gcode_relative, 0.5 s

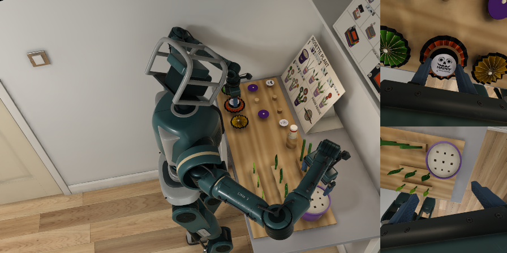R 449 -257 301, -5 10 -99, 36 -92 -11, 110. L 294 410 81, 1 0 -100, -1 -100 0, 50. Base. Camera 5 -1004 1609, 2 65 -76, 98 -15 -10

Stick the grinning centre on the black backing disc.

T2 G91 G1 X0.2 Y0.7 Z-9.3 A0.3 B0.3 C0.0 S47.4
